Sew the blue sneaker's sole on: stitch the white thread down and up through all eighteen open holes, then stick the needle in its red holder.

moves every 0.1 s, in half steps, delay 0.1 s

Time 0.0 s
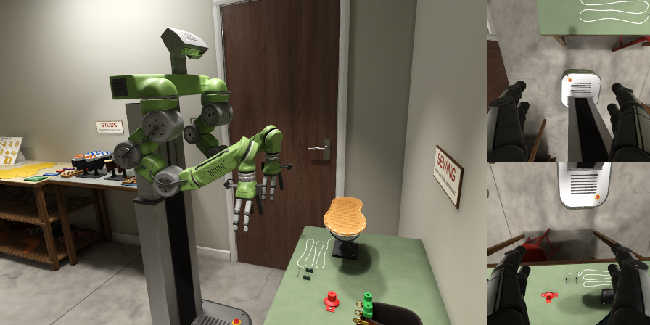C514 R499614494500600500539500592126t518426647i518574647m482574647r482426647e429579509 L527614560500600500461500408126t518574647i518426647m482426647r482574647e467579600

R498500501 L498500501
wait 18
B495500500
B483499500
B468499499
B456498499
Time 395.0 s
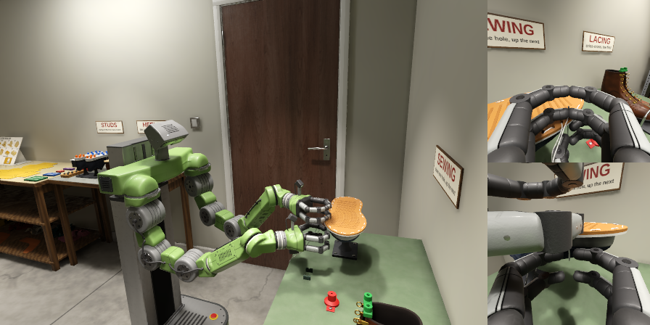C514 R565625477600500509509500400012t518486630i518514631m482514631r482486630e441661501 L564605476562500421421500438000t518506632i518495632m482494631r482507631e484656566

hold
hold
hold
hold
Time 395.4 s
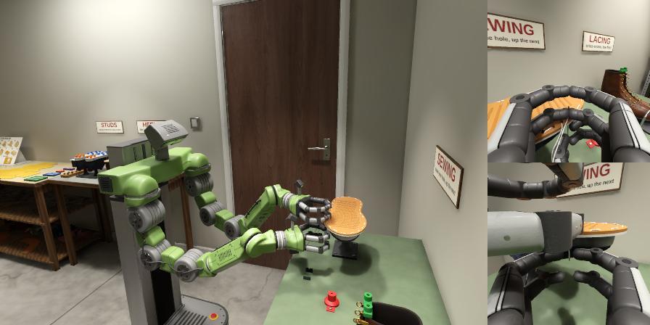C514 R565625477600500509509500400012t518486630i518514631m482514631r482486630e441661501 L564605476562500421421500438000t518506632i518495632m482494631r482507631e484656566

Rt500505500i500495500m500495500r500505500
hold
Rt500504500i500495500m500495500
Rt500504500i500495500m500495500r500505500
Ri500495500m500495500r500505500
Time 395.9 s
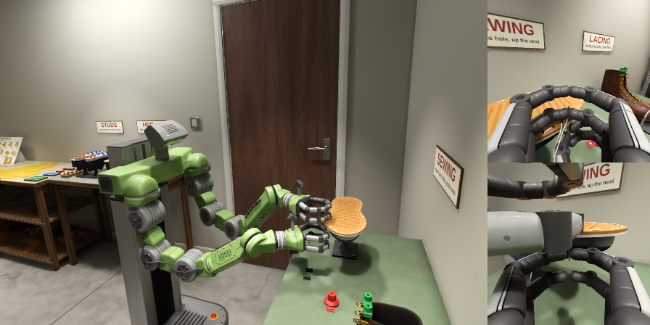C514 R565625477600500509509500400001t518492630i518508631m482508631r482492630e441661501 L564605476562500421421500438000t518506632i518495632m482494631r482507631e484656566

Rt500504500i500495500m500495500r500505500
Rt500499500i500500499m500495499r500505500
Rm500494499r500506499
Rt500501499i500497498m500497498r500502498
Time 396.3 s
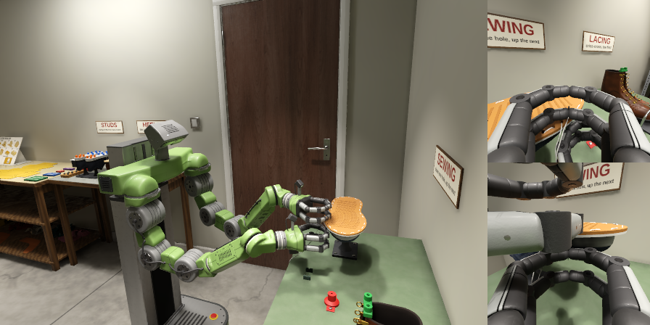C514 R565625477600500509509500400000t518492631i518507631m482506632r482494632e441661501 L564605476562500421421500438000t518506632i518495632m482494631r482506631e484656566

Rt500504499i500494498m500494496r500505496
Rt500504498i500493497m500493495r500507495
Rr500507496
hold
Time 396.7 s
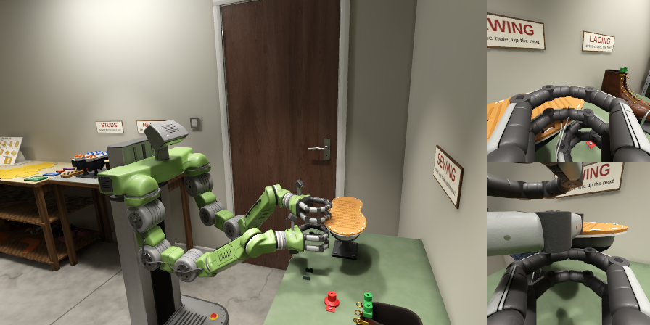C514 R565625477600500509509500400000t518493630i518506631m482506631r482494631e441661501 L564605476562500421421500438000t518506632i518495632m482494631r482506631e484656566

R497498503
R496498502
R496498502
R496498502 Lt500496497i500507495m500505497r500495497
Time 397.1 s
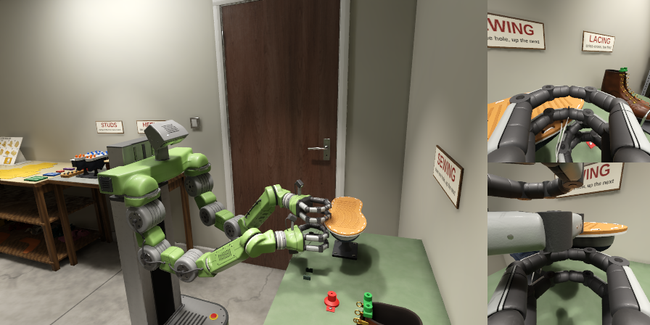C514 R564625477600500509509500400000t518493630i518506631m482506631r482494631e440661501 L564605476562500421421500438000t518506632i518495632m482494631r482506631e484656566

Lt500500498i500501497m500501498r500500498
Lt500506499i500494498m500495499r500505499
Lt500508499i500492499m500492500r500507500
Lt500506500i500493500m500492501r500507501
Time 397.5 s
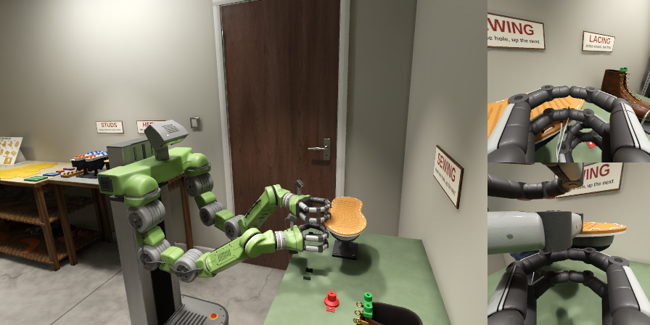C514 R564625477600500509509500400000t518493630i518506631m482506631r482494631e440661501 L564605476562500421421500438002t518510631i518492630m482492630r482509630e484656566

hold
Lm500498500
hold
L496498506t500504500i500496500m500497500r500504500
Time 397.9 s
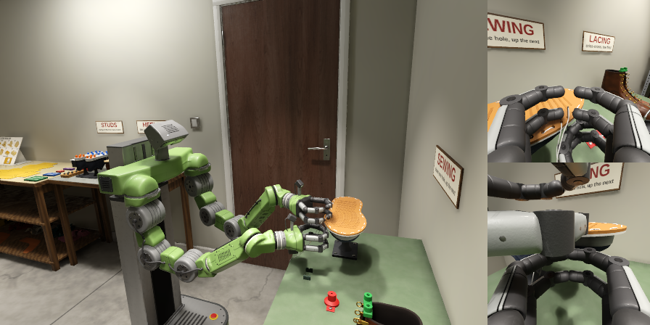C514 R564625477600500509509500400000t518493630i518506631m482506631r482494631e440661501 L564605476562500421421500438011t518514631i518486631m482486631r482514631e484656566

R499500503 L491498513t500505500i500495500m500495500r500505500
R497506503 L484498523m500496500
R496518502 L474498540
R496530502 L467500557
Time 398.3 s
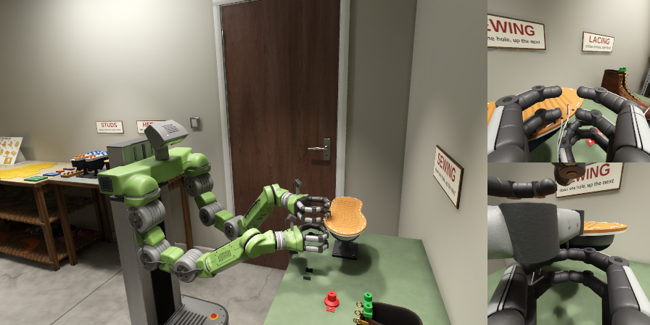C514 R564626477600500509509500400000t518493630i518506631m482506631r482494631e440662501 L561605480562500421421500438021t518519631i518482631m482481631r482519631e482659568

R496540500 L464498574
R484542494497500499500 L463498578t500495500i500504500m500505500r500495499
R467532485491500500500 L464498576t500496499i500504498m500504498r500496498
R449516471475502498500 L471500562t500498500i500502500m500501500r500498500
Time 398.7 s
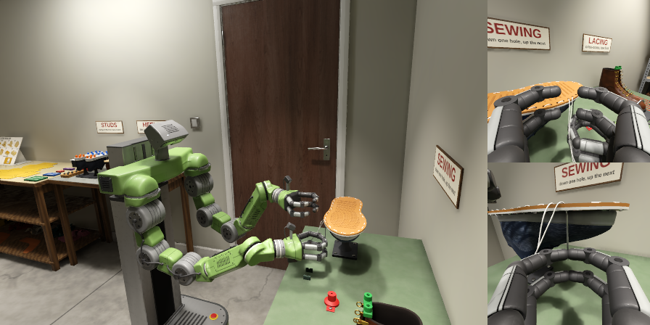C514 R561635476600500509509497400000t518493630i518505631m482506631r482494631e435667502 L553605497562500422422500438015t518516630i518484630m482484630r482516630e478666576

R433496454451502494500 L479502536500498500500i500501500m500501500r500499500
R425482438429502493500 L486510513500492500500t500499499i500504499m500504499r500496499
R423472428412504494500 L483522492500486500500t500501500i500500501m500500501r500499500
R421466424401504495500 L480530481500480500500t500498499i500503499m500503499r500497499
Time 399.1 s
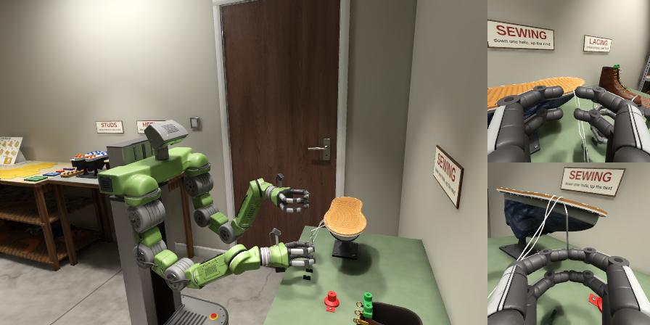C514 R548633465600500507506458409000t518493630i518505631m482506631r482494631e429671498 L550607501565500424424500435012t518515630i518486630m482486630r482514630e474670578

R421464424396504495500 L476536476500476500500t500499501i500500501m500500501r500500501
R425464429396502495500 L473538475500474500500t500499500i500502499m500502499r500498500
R431466435398500494500 L473540475500472500500t500500501i500499501m500499501r500501501
R446470454400494493500 L475540474500472500500i500499500
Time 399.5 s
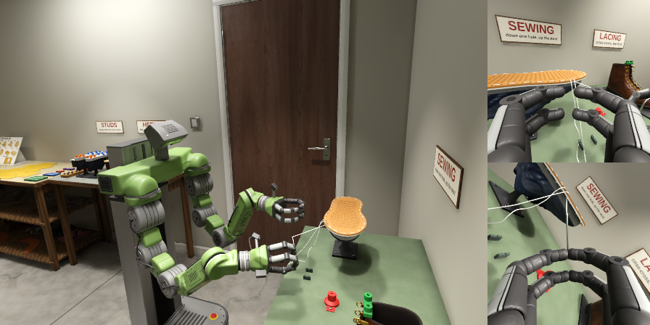C514 R529626447600500505501404472000t518493630i518505631m482506631r482494631e425672490 L544616495579500439439500421011t518514630i518487630m482487630r482513630e464674574

R471474485402484492500 L475540474500472500500
R499478516404474487500 L475540474500472500500
R520480544406464482500 L475540474500472500500
R531484558408458476500 L475540474500474500500
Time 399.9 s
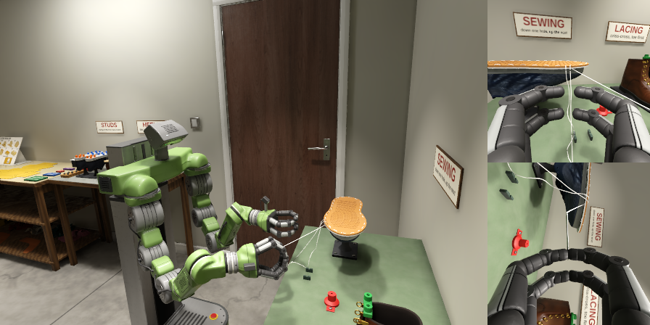C514 R528621449597499523489410541000t518493630i518505631m482506631r482494631e429669482 L539625489590500456456500410012t518514631i518486630m482486631r482514631e458676569

R535484563411456468500 L476540476500474500500
R536484565414456462500 L477538473500474500500
R536482565417456454500 L479532468500476500500
R534484559426460453500 L483524459499482498500
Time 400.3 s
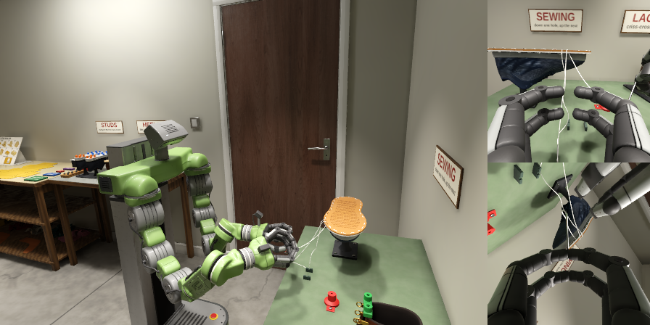C514 R534618462586499551455451575000t518493630i518505631m482506631r482494631e439662476 L535633484596500471471500404012t518514631i518486630m482486631r482514631e453675562

R527488549441466457500 L489514452499488498500
R519490537458476466500 L493506455
R510492522477486480500 L495500465
R502496510490494493500 L497498479
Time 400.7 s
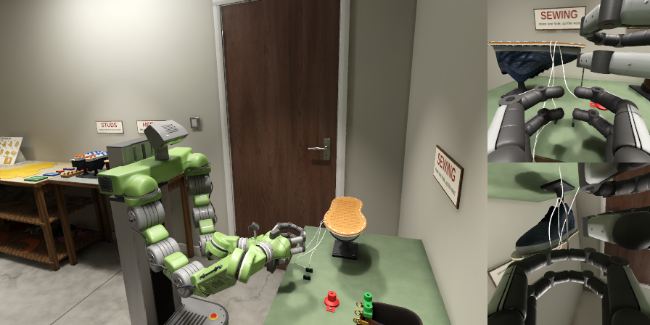C514 R539616471572500569431497572000t518493630i518505631m482506631r482494631e447656474 L533636474598499479479500402012t518514631i518486630m482486631r482514631e453670554

L498498492
R500498504
hold
hold
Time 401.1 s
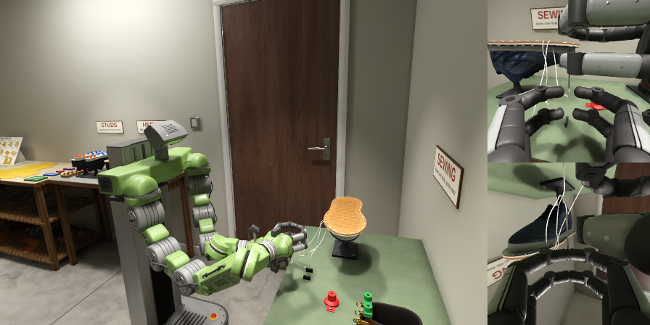C514 R540616472571500570430500571000t518493630i518505631m482506631r482494631e447655474 L533636472598500478478500402012t518514631i518486630m482486631r482514631e453669553

hold
R498498501499500498500
hold
R499498503
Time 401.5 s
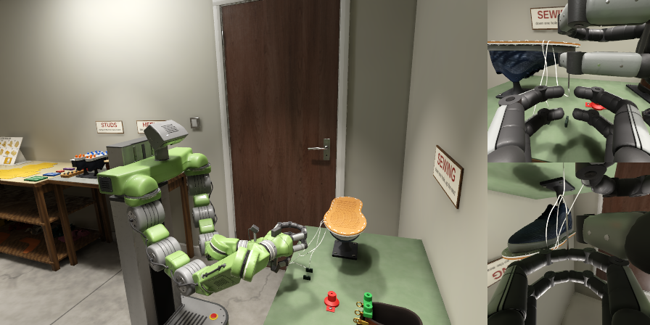C514 R540616472571500570430500571000t518493630i518505631m482506631r482494631e447655474 L533636472598500478478500402012t518514631i518486630m482486631r482514631e453669553

hold
hold
hold
L509498500
L519498498
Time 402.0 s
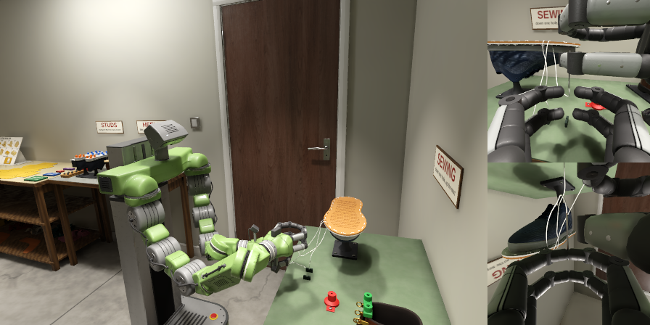C514 R540616472571500570430500571000t518493630i518505631m482506631r482494631e447655474 L534636472598500478478500402012t518514631i518486630m482486631r482514631e453669553

L527500496
L531500495502500499500
L527498496
L517498499
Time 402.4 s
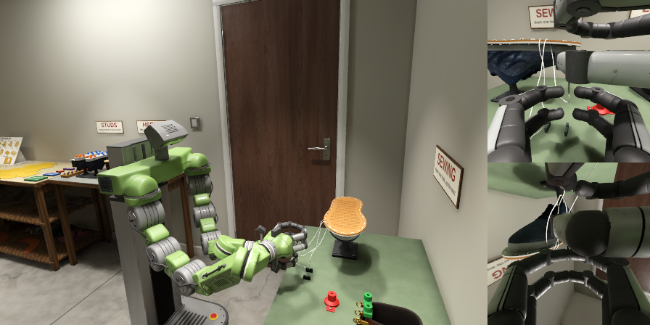C514 R540616472571500570430500571000t518493630i518505631m482506631r482494631e447655474 L540636471598500479479501402012t518514631i518486630m482486631r482514631e456666552

hold
hold
Lt500497500i500502500m500503500r500497500
L499498503t500495500i500505500m500505500r500495500
Lt500495500m500505500r500495500
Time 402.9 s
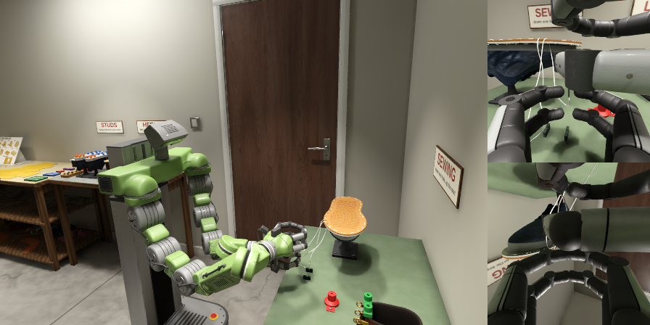C514 R540616472571500570430500571000t518493630i518505631m482506631r482494631e447655474 L541636470598499478478501402009t518513631i518487630m482487631r482513631e457666551

Lt500496500i500505500m500506500r500495500
Lt500496500i500505500m500506500r500495500
Lt500496500i500505500r500495500
Lt500500499i500501499m500502499r500499499
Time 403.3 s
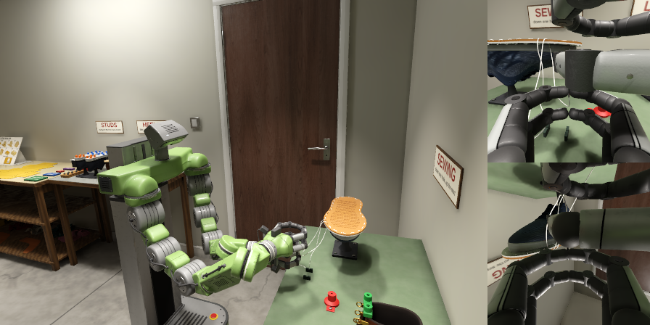C514 R540616472571500570430500571000t518493630i518505631m482506631r482494631e447655474 L541636470598499478478501402000t518507631i518492631m482493632r482507631e457666551

Lt500499497i500504497m500504496r500496496
Lt500498497i500505496m500505496r500495496
Lm500506497r500494497
L497498503i500504498
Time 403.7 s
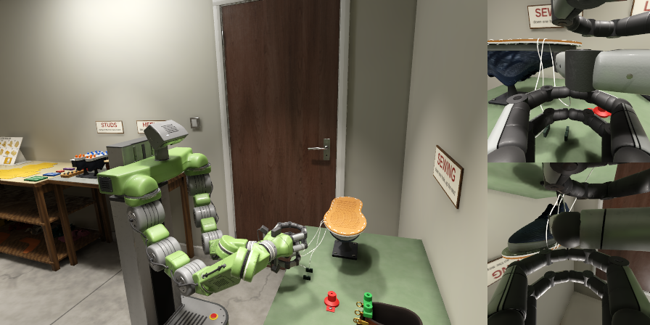C514 R540616472571500570430500571000t518493630i518505631m482506631r482494631e447655474 L541636470598499478478501402000t518507629i518494630m482494630r482506630e457666551

L495498504
Ri500496497m500495497r500505497
Rt500501499i500498499m500498499r500502499
Rt500499500i500501500m500501500r500499500
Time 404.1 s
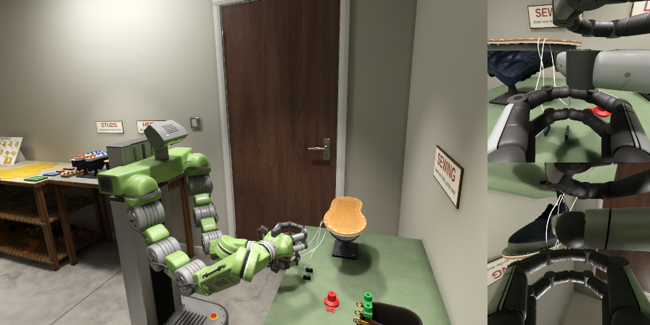C514 R540616472571500570430500571000t518493630i518506631m482506632r482493631e447655474 L540636471598499478478501402000t518507629i518494630m482494631r482506630e456666552

Rt500498500m500501500r500499500
Rt500497500i500503500m500502500r500498500
Rt500497500i500503500m500502499r500498499
Rt500495500i500507500m500507499r500494499
hold
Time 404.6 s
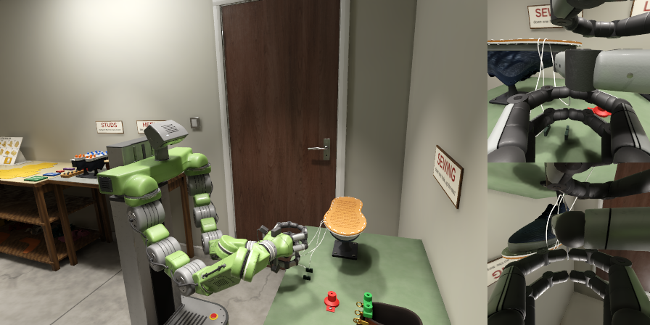C514 R540616472571500570430500571005t518489630i518509631m482510631r482490631e447655474 L540636471598499478478501402000t518507629i518494630m482494631r482506630e456666552

hold
Ri500502500r500498500
hold
R494498496
R491494491 L504498500
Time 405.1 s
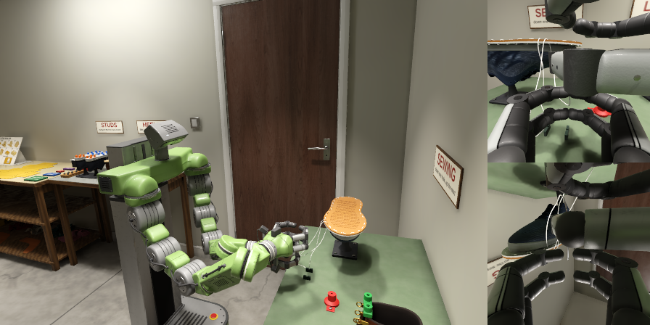C514 R540616472571500570430500571012t518486630i518514631m482514631r482486631e447655473 L540636471598499478478501402000t518507629i518494630m482494631r482506630e456666552

R503478483 L519498493
R524460480 L539498489
R551446486 L561498485498500501500
R570446499 L574496488
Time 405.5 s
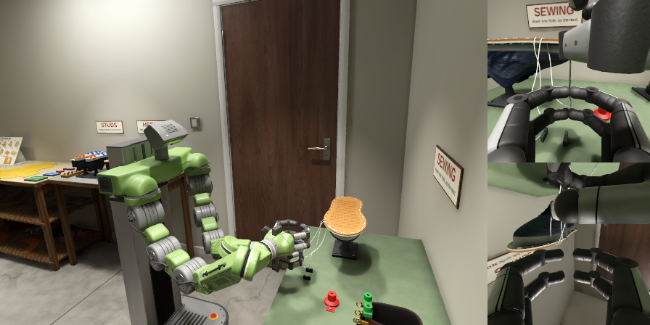C514 R544609467571500571429500571012t518486630i518514631m482514631r482486631e451646470 L549636468598499479479501402000t518507629i518494630m482494631r482506630e461662549

R576462516 L572496504
R571482529 L560496521
R560496534 L543496531
R546502534 L528496531
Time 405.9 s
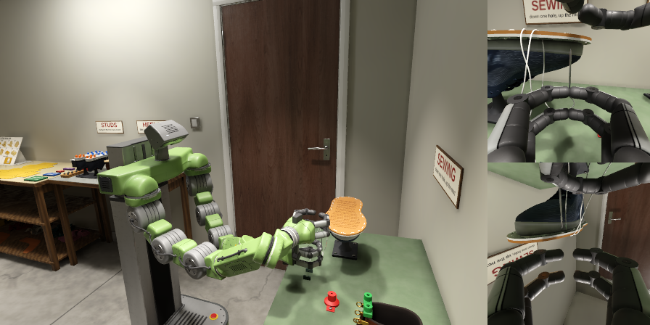C514 R560604471571500571429500571012t518486630i518514631m482514631r482486631e460634471 L562635471598500479479500402000t518507629i518494630m482494631r482506630e467659550

R529504524 L514498522
R516502515 L506498513
R506502508
hold
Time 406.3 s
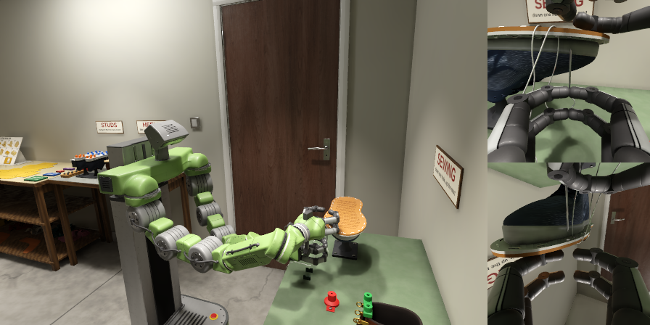C514 R564605475571500570430500571012t518486630i518514631m482514631r482486631e462633473 L564635473598500478478500402000t518507629i518494630m482494631r482506630e468661551

hold
R497498503
hold
hold
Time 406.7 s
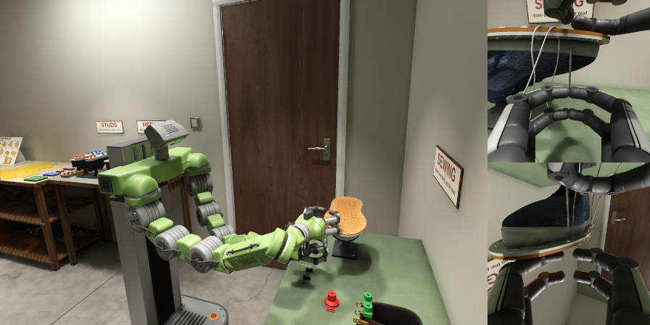C514 R564605475571500570430500571012t518486630i518514631m482514631r482486631e462634474 L564635473598500478479500402000t518507629i518494630m482494631r482506630e468661551

hold
R498498505
hold
hold
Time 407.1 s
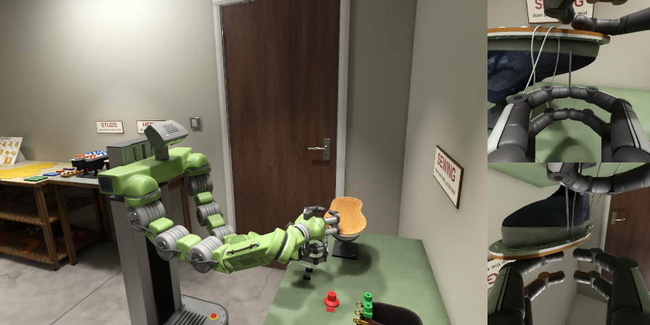C514 R564605475571500570430500571012t518486630i518514631m482514631r482486631e462634474 L564635473598500479479500402000t518507629i518494630m482494631r482506630e468661551

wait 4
L499496503
L500492504499500503500
L500486504
L500482504
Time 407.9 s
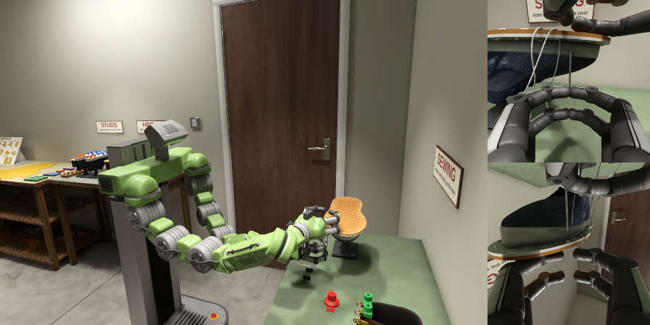C514 R564605475571500570430500571012t518486630i518514631m482514631r482486631e462634474 L564634473598501479479500402000t518507629i518494630m482494631r482506630e469660551

L499474503
L499468503
L499464503
L499464503
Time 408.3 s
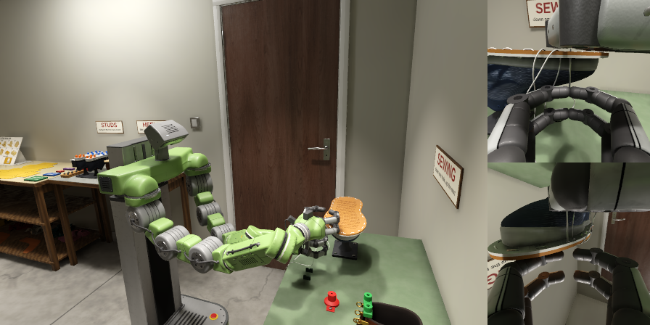C514 R564605475571500570430500571012t518486630i518514631m482514631r482486631e462634474 L564627473598501478478500402000t518507629i518494630m482494631r482506630e469657550

L499470503
L499480503
L499490503
hold
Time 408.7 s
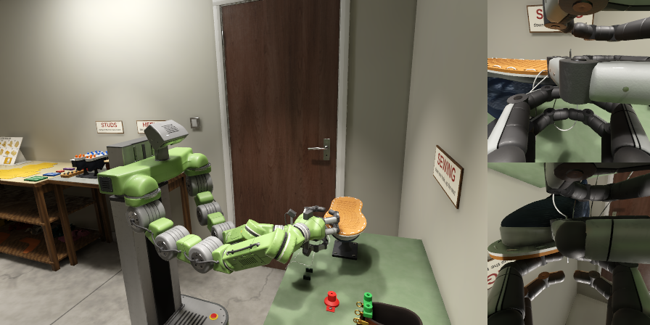C514 R564605475571500570430500571012t518486630i518514631m482514631r482486631e462634474 L564624473598501479479500402000t518507629i518494630m482494631r482506630e470655549

hold
hold
hold
hold
L500498504
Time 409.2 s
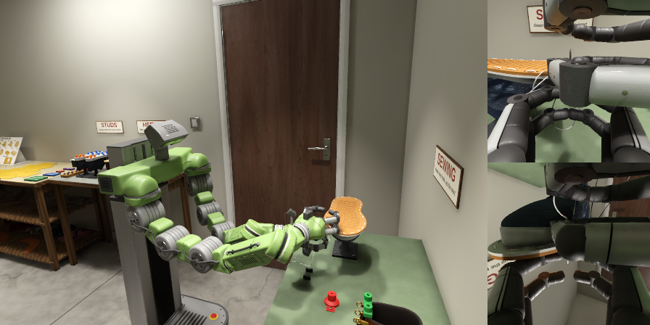C514 R564605475571500570430500571012t518486630i518514631m482514631r482486631e462634474 L564624473598501479479500402000t518507629i518494630m482494631r482506630e470655549

hold
hold
hold
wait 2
R499498503
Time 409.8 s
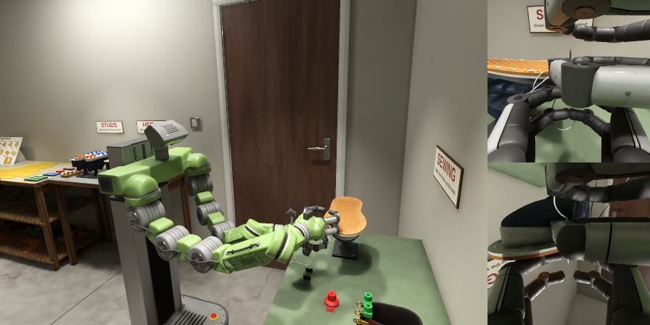C514 R564605475571500570430500571012t518486630i518514631m482514631r482486631e462634474 L565624474598501479479500402000t518507629i518494630m482494631r482506630e470655549

hold
R502498504
R502498504t500503500i500497500m500497500r500503500
Rt500505500i500495500m500495500r500505500
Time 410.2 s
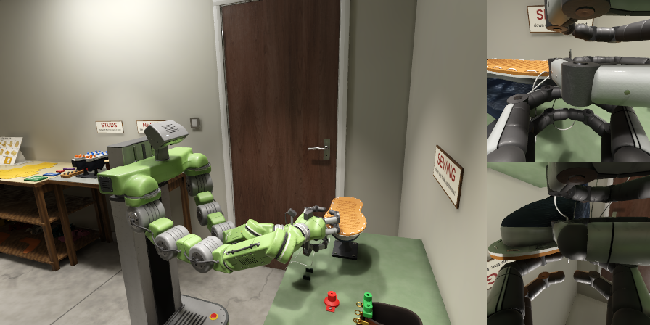C514 R565605475571500570430500571010t518487630i518513631m482514631r482487631e462633474 L565624474598501479479500402000t518507629i518494630m482494631r482506630e470655549

Rt500505500i500495500m500495500r500505500
Rt500504500i500495500m500495500r500505500
Rt500503500i500495500m500495500r500505500
R499498503t500503500i500495500m500495500r500505500
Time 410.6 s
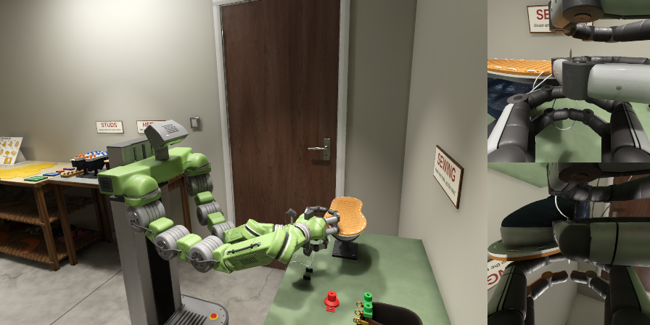C514 R565605475571500570430500571000t518492631i518508631m482508631r482493631e462633474 L565624474598501479479500402000t518507629i518494630m482494631r482506630e470655549

Rt500499500i500498499m500499499r500501499
Rt500501498i500495496m500496497r500503497
Ri500494495m500495496r500504496
R499498503t500503498i500494497m500494497r500505497
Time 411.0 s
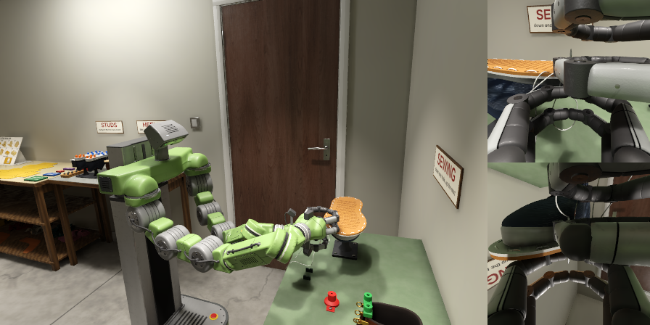C514 R565605475571500570430500571000t518493630i518507630m482507630r482494630e462633474 L564624474598501479479500402000t518507629i518494630m482494631r482506630e470655549

R496498502i500495498
R496498500
L499498503m500505497
Lt500499500i500501499m500502498r500498498
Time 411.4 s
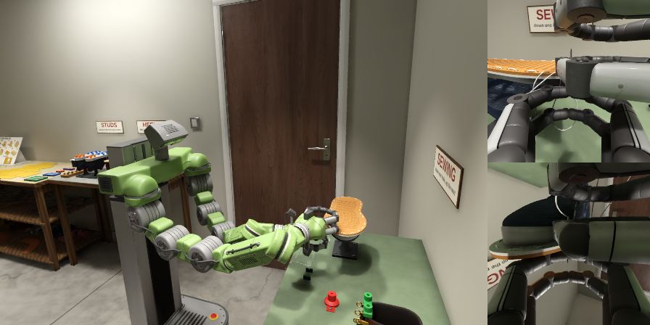C514 R564605475571500570430500571000t518493630i518505630m482506630r482494630e462633473 L565624474598501479479500402000t518507629i518494630m482494631r482506630e470655549

Lt500504500i500496500m500496499r500503499
Lt500507501i500492501m500492500r500507500
hold
Lr500505501
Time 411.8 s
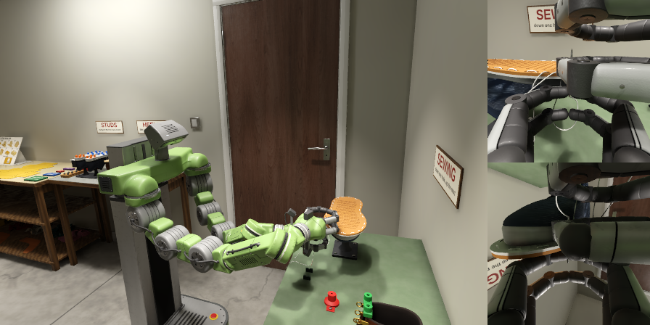C514 R564605475571500570430500571000t518493630i518505630m482506630r482494630e462633473 L564624474598501479479500402009t518513630i518488630m482488630r482512630e470655549

hold
hold
L497498503t500502500i500498500m500498500r500502500
R499496503 L489498505t500505500i500495500m500495500r500505500
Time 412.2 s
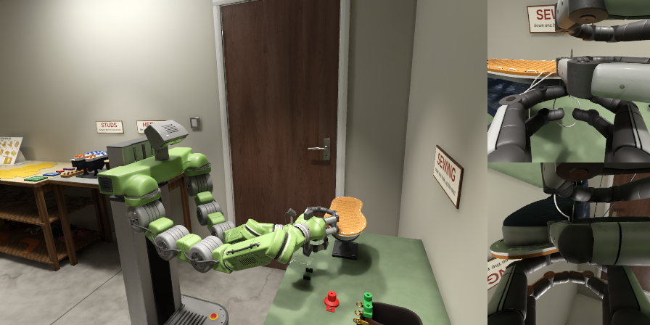C514 R564605475571500570430500571000t518493630i518505630m482506630r482494630e462633473 L564624474598501479479500402012t518514630i518486631m482486631r482514631e470655549

R499492503 L480498509m500495500r500505500
R497480503 L466498522
R497466503 L456496538
R497454503500502500500 L451498560
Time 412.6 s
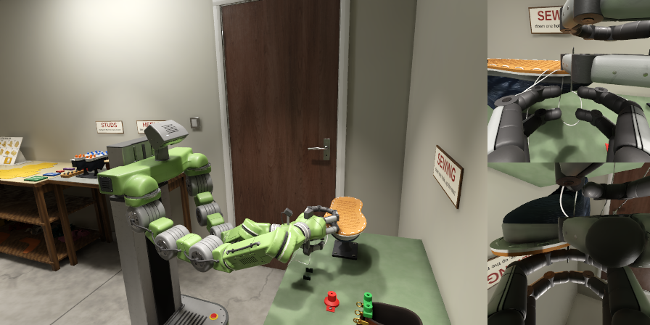C514 R564601474571500570430500571000t518493630i518505630m482506630r482494630e462631473 L558624478598501478478500402021t518519630i518482631m482481631r482519631e466660552

R494450501503506503500 L451498575
R482454490510520508500 L458498572
R468466477521536517500 L468498559
R450482463534554522500 L479498536
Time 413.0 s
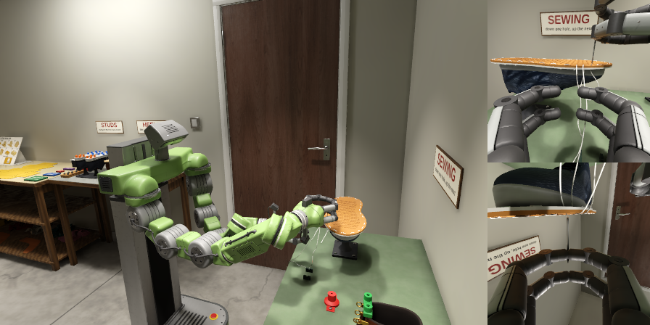C514 R562593472578500562438493578000t518493630i518505630m482506630r482494630e459634474 L550624491598501478478500402021t518519630i518481631m482481631r482519631e461670561

R439490458544566524500 L490498518
R432496452555576519500
R428496449562582511500
R427496446566586500500
